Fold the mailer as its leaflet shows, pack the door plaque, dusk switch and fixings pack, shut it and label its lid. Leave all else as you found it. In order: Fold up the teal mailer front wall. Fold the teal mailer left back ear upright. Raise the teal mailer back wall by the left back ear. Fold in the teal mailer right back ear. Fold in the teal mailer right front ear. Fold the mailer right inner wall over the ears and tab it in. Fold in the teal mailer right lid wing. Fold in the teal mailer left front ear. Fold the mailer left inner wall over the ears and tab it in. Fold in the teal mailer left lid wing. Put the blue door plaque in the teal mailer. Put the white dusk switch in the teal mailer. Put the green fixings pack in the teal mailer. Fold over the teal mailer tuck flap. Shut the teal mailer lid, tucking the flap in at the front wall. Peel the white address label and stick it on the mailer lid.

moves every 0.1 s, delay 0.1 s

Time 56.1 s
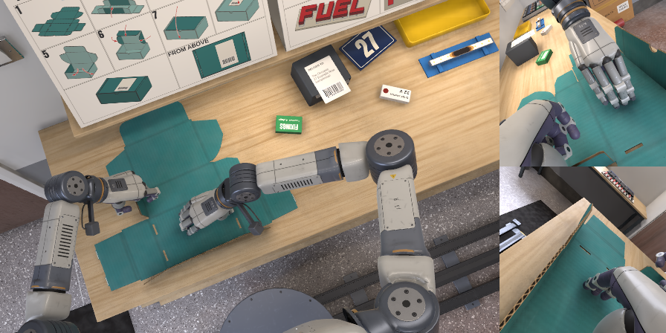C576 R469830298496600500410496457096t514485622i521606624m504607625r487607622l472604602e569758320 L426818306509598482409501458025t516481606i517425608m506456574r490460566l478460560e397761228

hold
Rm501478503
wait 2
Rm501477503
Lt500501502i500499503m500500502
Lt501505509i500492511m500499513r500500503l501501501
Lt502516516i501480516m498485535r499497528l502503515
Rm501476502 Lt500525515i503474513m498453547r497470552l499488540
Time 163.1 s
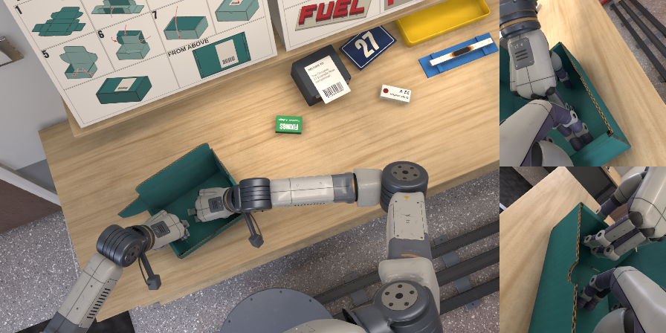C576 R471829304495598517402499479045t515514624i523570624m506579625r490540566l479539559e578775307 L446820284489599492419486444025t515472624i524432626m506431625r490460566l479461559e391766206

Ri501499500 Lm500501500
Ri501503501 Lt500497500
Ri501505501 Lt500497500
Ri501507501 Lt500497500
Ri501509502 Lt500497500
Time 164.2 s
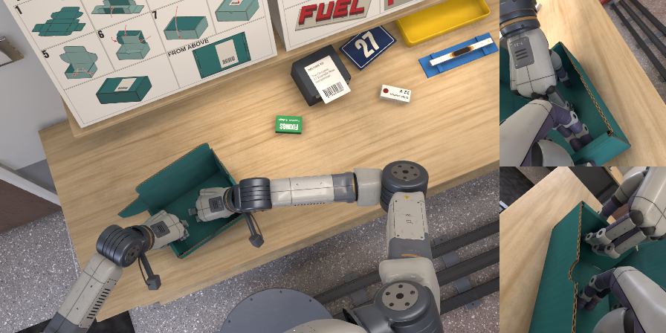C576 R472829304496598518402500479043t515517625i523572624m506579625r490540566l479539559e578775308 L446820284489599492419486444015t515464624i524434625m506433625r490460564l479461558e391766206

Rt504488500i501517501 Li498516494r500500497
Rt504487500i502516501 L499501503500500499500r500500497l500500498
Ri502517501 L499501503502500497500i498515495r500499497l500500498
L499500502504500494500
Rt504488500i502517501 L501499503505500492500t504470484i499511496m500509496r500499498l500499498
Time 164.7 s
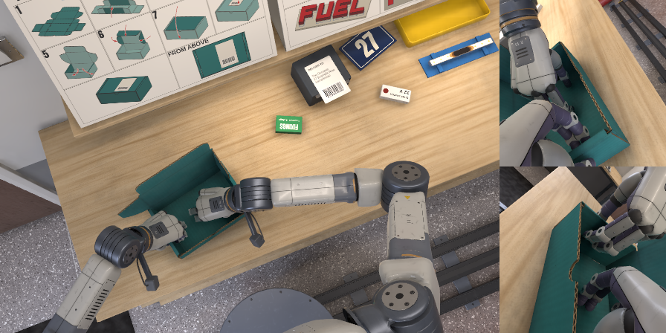C576 R472829304495598517402499478048t515515624i523577625m506579625r490540566l479539559e579775307 L445820284490599493418488443004t515459622i523441623m506441622r490460559l479460554e391766204

Ri503516501 L500499503505500492500i499512496r500499498l500499498
Rt504490500 L500498503505500492500
Ri503516500 L501498502505500492500m499510496r500499499l500499499
Rt503494501i503516500 L501498502506500491500
R504517501t502495501 L501498502506500491500
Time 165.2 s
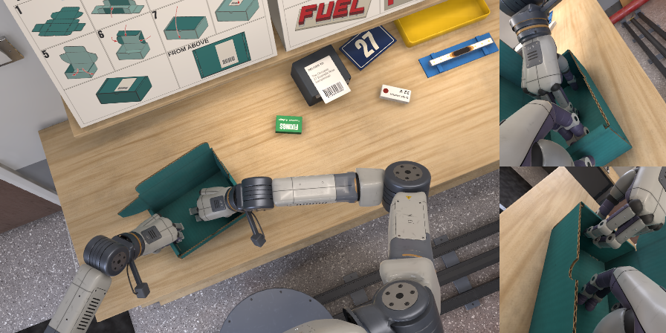C576 R472829305494598517402498479053t516510624i523578625m506579625r490540566l479539559e579775307 L445820283502600501418503443004t516458622i524440624m507440623r490459557l478459552e390767198

Ri503517500 L500497502505500492500t503472485i497513495m499511495r499499499
Rt502496500 L501497503505500493500
Rt501496500 L501497503
Rt501497500
R503517501 Lt503473486i498514494m500512494
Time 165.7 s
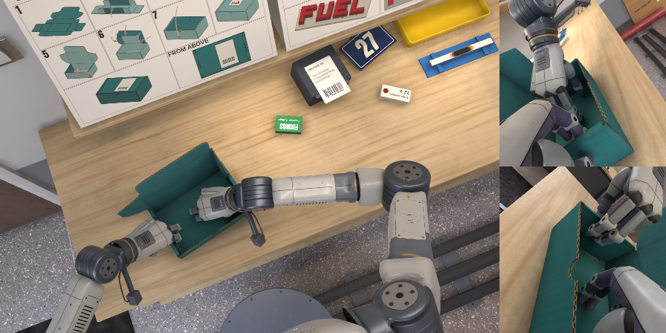C576 R472828305495598517402498479053t516511625i523580626m506579625r490540566l479539559e579774307 L444820283513599509419516444004t515458622i523439625m506439624r490458556l478459551e390768192

Rt500498500
Ri503515499 Lt503475487
Rt500499500 L502500504t502480491i499511496m499509496
L502504504499500500500t501485493i500508497m499507497
Rt500499500i503510500 L502507504499501501500t500487495i500506498m500505498
L502511504498501502500t500489496m500504498
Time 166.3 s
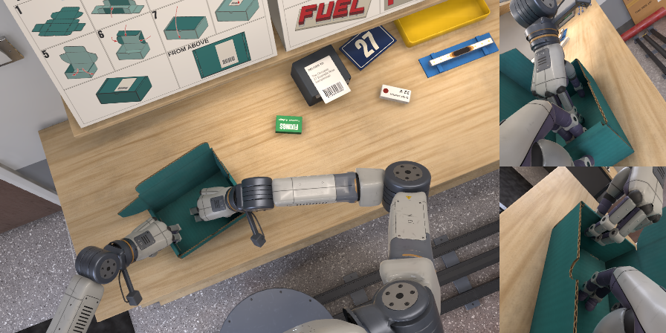C576 R472829305495598517402499479055t516512625i524584625m506579625r490540566l479539559e579774307 L444820283513599509419516444004t515458622i523439624m506439624r490458556l478458551e390768192

Rt500501500i503507500 L502513504t500491496i500505498m500503498
Ri503506500 L502515504t500491497i500504499
Ri503505500 L501515503t502490496r500499500
Rt500501500i503504501 L501516503t502490497
Rt500502500i503503501 L501517503i499502499m500501500
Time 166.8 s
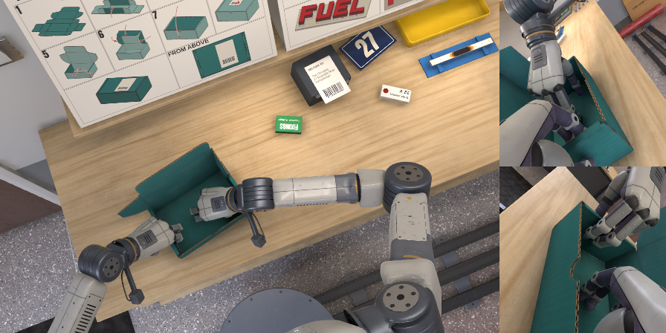C576 R472829304495598517402498479054t515512624i524585625m506579625r490540566l479539559e579775307 L445822284511599509418514444005t515461622i524441624m506440623r490457555l478458551e391768193

R502517502i502502501 L501518502
R502518502i502501501
Rt500504501 L500519502t501490497
Ri503500501
Rt500505500i503499500
Ri503498500 L501520502
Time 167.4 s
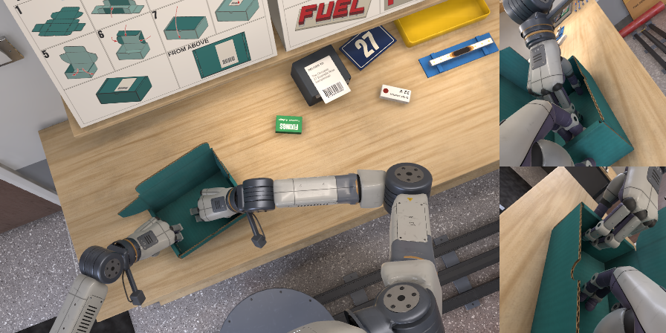C576 R472828304494598517402498479054t515512625i523584626m506579625r490540566l479539559e579775307 L445822284510599511418515445006t515462623i523441624m506440623r490456555l478458551e391769193

Rt501506500i503497500
Ri503496500
Rt501507500i503496500
Ri503495500
Rt501508500i503494500 L500518501t501494498i500501500r500500501
Rt501509500i502493500 L500516501t500499500i500501500
Ri502492500 L500513500t500502500i500498500m500498500r500500501
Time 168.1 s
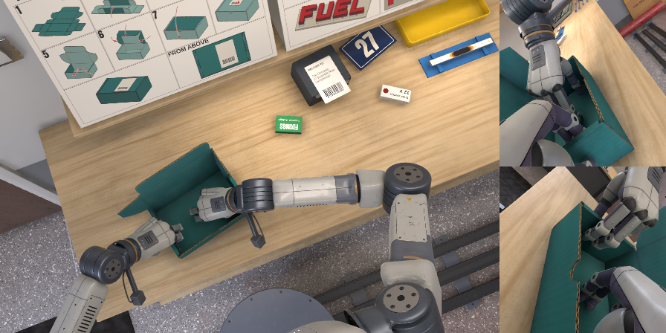C576 R472829304494598518402498480054t515511625i524584625m506579625r490540566l479539559e579775307 L445822284510599512418515445007t515462623i523441624m506440623r490456554l478458551e391769193

Rt500510499 L500511500t500504500i500496500m500496500r500500501
R503518502i502491500 L500508499t500510500i500491501m500491501r500501502l500501501
Rt500511499i502490500 L499505498t500523500i501482501m500483501r500502507
Rt501510499i501490500 L499503498t500519501i501485501m500485502l501502505
Ri501489500 L500501498r500502511l501501504
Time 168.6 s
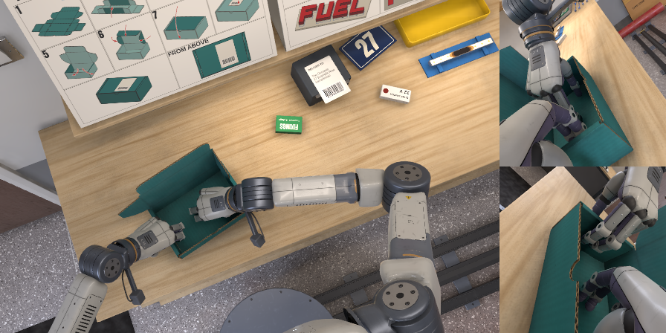C576 R472829305494598517402498480052t515513624i525582625m506579625r490540566l479539559e579775307 L445822283511599509418514444036t515478624i523428625m506428624r490458557l478459552e391768193

Ri500489500 L500499499i500496501l501502504
Rt502507500 L500496500r500500507l501500504
L501496501i500499500m500499500r500500507
Rt502506500i500490499 Lr500500501l500500502
Rt503505500i500489499 L499493501r500500498l500500501
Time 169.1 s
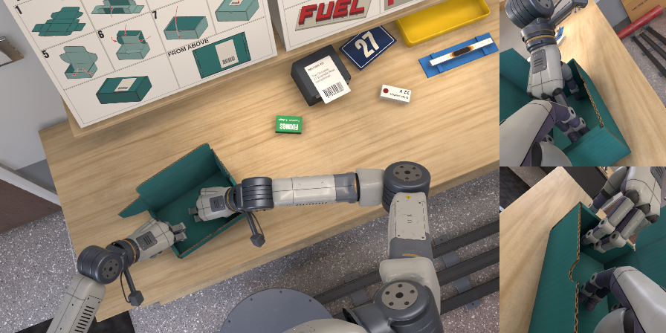C576 R472829305493598517402497479048t514517624i525581626m506579625r490540566l479539559e579775307 L445820282511599508418514444050t515486624i524421625m506421625r490460570l479461559e390767192

Rt503504500 L499475502r500500498
L494462499r500500498
Rt503503500i500488499 L482465490
Rt504503500i499488499 L472476483499497498500
L469486485499490495500
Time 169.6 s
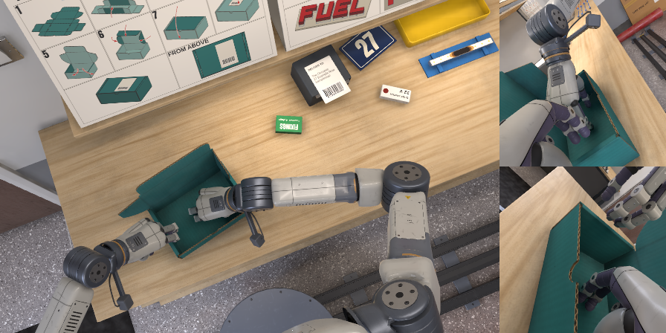C576 R471829304494598517402497479048t514517624i524581625m506579625r490540566l479539559e579775307 L441807280511599508419514444050t515486624i524421625m506421625r490460567l479461559e387762190

Rt504502500 L473492491498483491500
Rt505502501 L478495498497475488500
L481497502496470485500
L483498504497468484500
Rt506501501i500488500 L483499504497468485500
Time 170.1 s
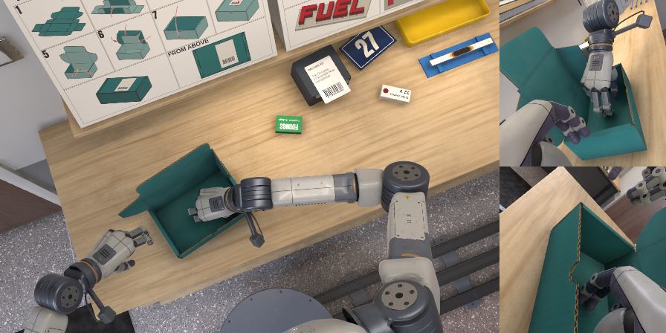C576 R471829304494598517402498479048t514516624i524579625m506579625r490540566l479539559e579775307 L429802276526596511449524417050t515486624i524421625m506421625r490460566l479461559e384754175

Rt506501500 L484499504497468485500e499484481
Rt506501500 L484498504497468484500
Rt506501500i499490499 L484498503497468484500
L485498503496469484500e507505482
L485498503496468484500e514521481
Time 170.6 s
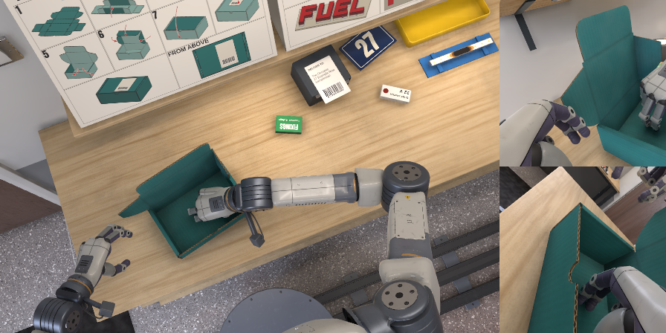C576 R471828304493598517402497478048t514515624i524578626m506579625r490540566l479539559e579775307 L422801277541588526507525403050t515486624i524421625m506421625r490460566l479461559e384747165

Rt507500500 L485499503496468485500e518529482
Ri500491499 L484499504496467485500
L484498504497467485500
L484498503497467484500
Ri499492499 L484498508498473485500
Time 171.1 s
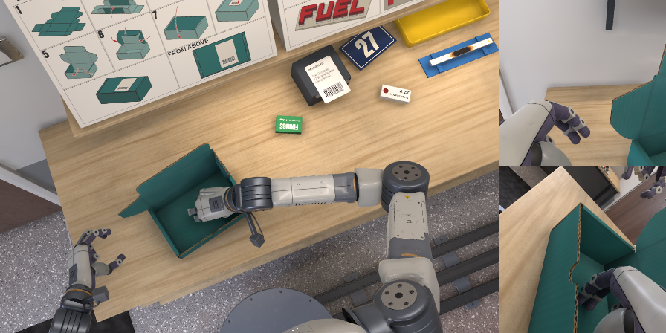C576 R471829304493598517402497478048t514515624i524578625m506579625r490540566l479539559e579775307 L415799279544578545562510422050t515486624i524421625m506421625r490460566l479461559e393760157

Rt508500501 L483498523501488486500
L483497538505502488500
L482495547508511489500
Rt509499500 L488495549509512491500
R507519503t509499500i500492499 L504496549506508495500
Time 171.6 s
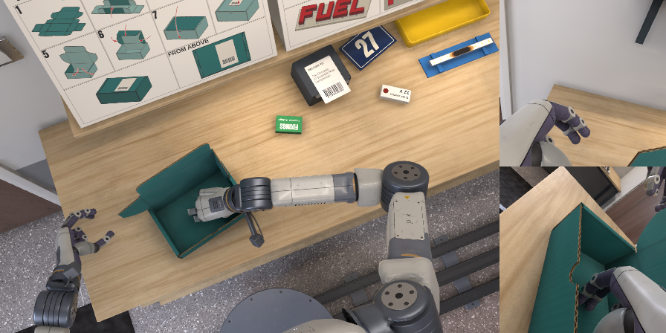C576 R471829304494598517402498478048t514515624i524578625m506579625r490540566l479539559e579775307 L407796293557563553568499427050t515486624i524421625m506421625r490460566l479461559e394768165

Rt509499500 L517499541
L515500525
Rt509499501i499493500
hold
Rt509498501
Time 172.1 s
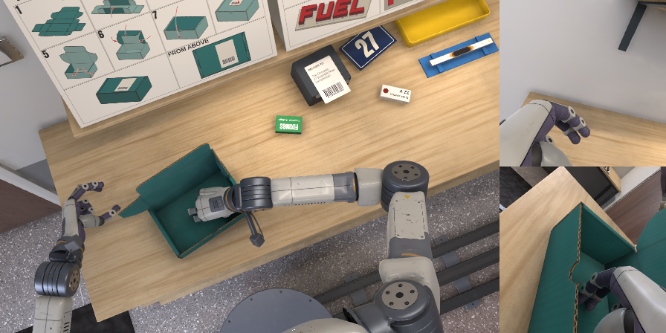C576 R471829304494598517402498478048t514515624i524579625m506579625r490540566l479539559e579775307 L411795306561560552565500424050t515486624i524421625m506421625r490460566l479461559e395774180

L500502502
Rt510498501 L508503500499499500500
L518504496
Rt510497501 L522503490500499500500
R507519502i499493501 L522502487500499500500
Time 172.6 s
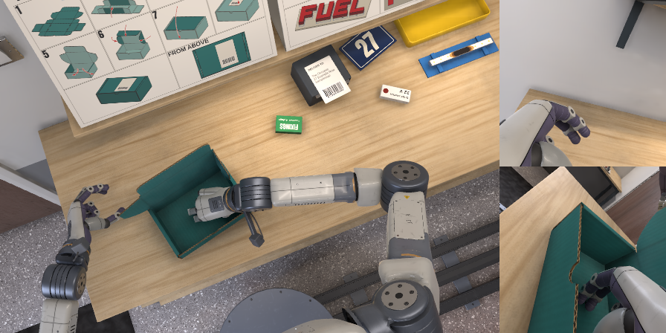C576 R471829304494598517402498478048t514515624i524579625m506579625r490540566l479539559e579775307 L415796304560560552566500425050t515486624i524421625m506421625r490460566l479461559e396775179

L523501488499500501500
L525501492498502501500
R508519503i500495500 L526501499497505503500
Rt510497500i500496500 L527501506496507504500t501502500
L526501512497508504500
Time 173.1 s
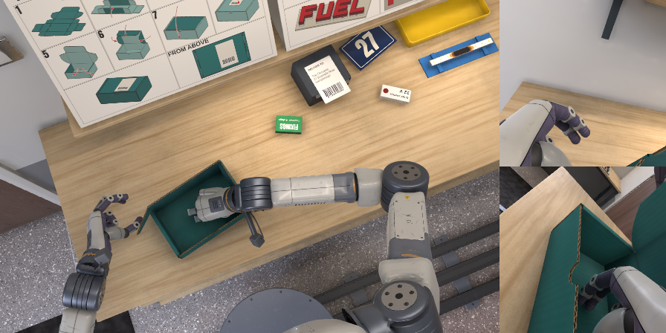C576 R471828304494598517403497478048t515515625i524577626m506579625r490540566l479539559e579775307 L427796299560563549563500422047t513482624i524421625m506421625r490460566l479461559e400779175

L525501516497509503500t503506501
Ri500497500 L518501514498506502500t504506501
Rt509498500 Lt505506501
Ri499497499
Ri499497499 Lt504501500
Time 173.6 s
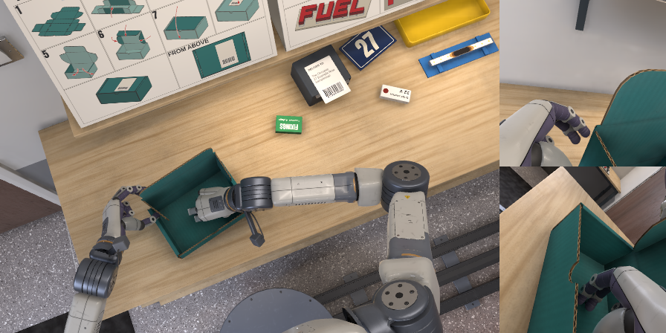C576 R471828304494598517403497478048t516515624i524578626m506579625r490540566l479539559e579775307 L435796303562567541555500417052t514488625i524421625m506421625r490460566l479461559e400780184

Rt508497500
Lt502499500i500502500m500502500
L502501504t500488500i500512500m500512500
Rt508496501 L504501505500501500500
L505502506t500488500i500512500m500512500
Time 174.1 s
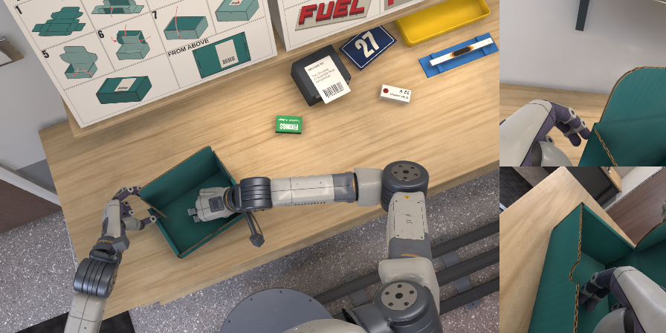C576 R471829304494598517403498478049t516515624i524579625m506579625r490540566l479539559e579775307 L436795303562567541555500416042t515484625i524427625m506427626r490460566l479461559e400780184

Ri500496501 L504502506499502500500t500488500i500511500m500511500
Rt507496501 L504502506t500489500i500505500m500505500
L504502506500501500500t500501500i499500500
Rt507496501i500497501 L505502506500501500500t502490497i499504498m500504498r500500499
L505502507500502500500t503477492i498512496m500511495r500500497l500500498
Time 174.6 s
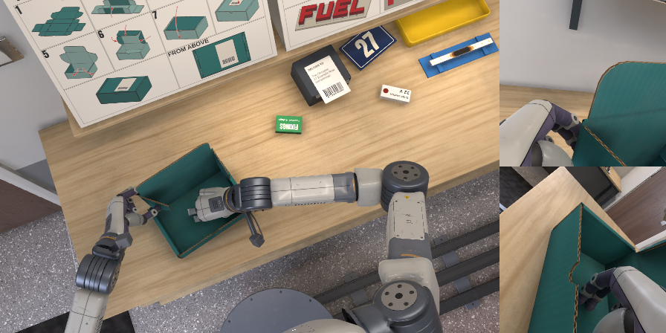C576 R471829304494598517402498478049t515515624i524579625m506579625r490540566l479539559e579775307 L438795304563567539553500415024t514475625i524436626m506437626r490460566l479461559e400781186

L504502508500502499500t504474491i498513496m500511495
Ri500498500 L504501508500502499500t504477492i498513496m499512495r500500497l501500497
Rt506495500 L504501508500502499500t502484494i499510497m499510496r500500497
L504500508501502499500t502485494i499510497m499509497r500500497l501499498
R507518502t506496500i500499501 Lt502482493i499510497m500510497r500500497l500500498
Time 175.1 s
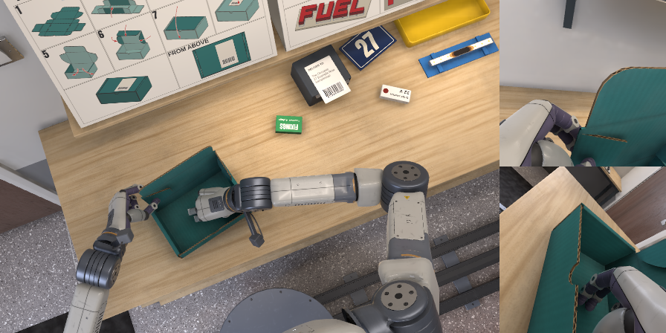C576 R471829304494598517402498478049t516513624i523577625m506579625r490540566l479539559e579775307 L439796307565566537550500413001t515462622i522446623m505446622r490460562l479461556e400781189

Ri501501501 L503501505t503479491i498511496m500510496r500500497l500500498
Rt505498501 Lt502479492l500500498
Rt505499501i501503501 Lt502484495i499507498m500506498r500499497l500499498
Lt501490497i500504499m500503499l500499498
Ri501503501 L503501503t500495498i500503499m500502499r500500499l500500499
Rt505499500i502504501 L501502501499499499500t500499499i500501499m500501499r500501501l500501501
L499502499499498499500t500501500i499499500m500499500
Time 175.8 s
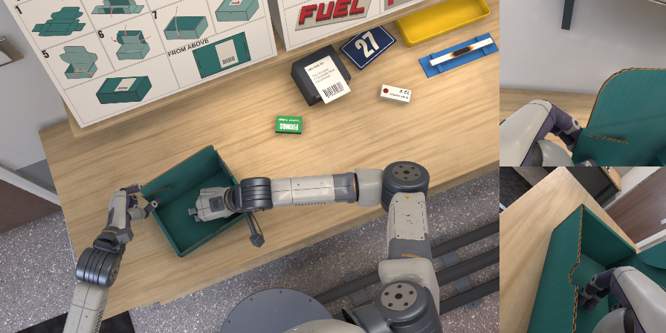C576 R471829304494598517402498479049t516513625i523577625m506579625r490540566l479539559e579775307 L439796307565566538550501413002t515463623i523446624m506447624r490459557l478460552e400781189

Rt504499500i502505501 L497501497500497500500t500503500i500497500m500497500
L495501497500497500500t500506500i500493500m500492500r500500501l500500501e499498492
L494502496500497500500t500520500i501478500m500477500r500500503l500500503
Ri502504500 L493502497500497500500t501524500i501476500m499475500r500500503l501500503
Rt503498501 L494502497500497500500t501523500m500482501l501500504
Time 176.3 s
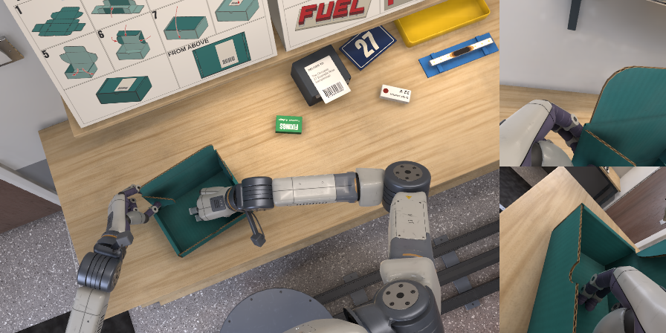C576 R472829305494598517402498479049t516514624i523578626m506579625r490540566l479539559e579775307 L438796305564566540553500415021t514472623i523437624m506436624r490460560l478461554e401781186

Ri502505500 L493501496499497500500t501516500i500494501m500495501r500500502l501500504
L487502492499497500500t500502501r500500502l500500502
L481501489500497500500t500494501r500500502l500500502
L478501488500497500500t500490501i500501500r500500502
R504514501t502497500i502504501 L475501485
